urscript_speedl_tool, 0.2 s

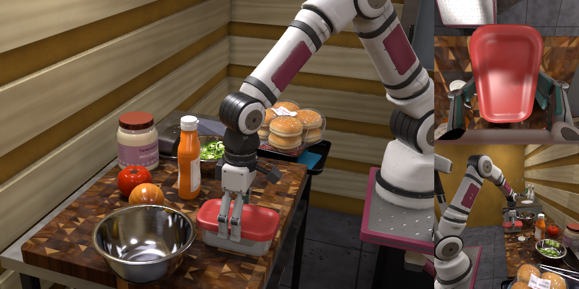R 54 594 872, 0 100 -1, -34 -1 -94, 96. Camera 691, 1 43 90, 100 -2 0

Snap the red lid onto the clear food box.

speedl(in_tool([0.002, -0.002, 0.034, 0.00, 0.00, 0.00]), a=5)
rq_move(0)
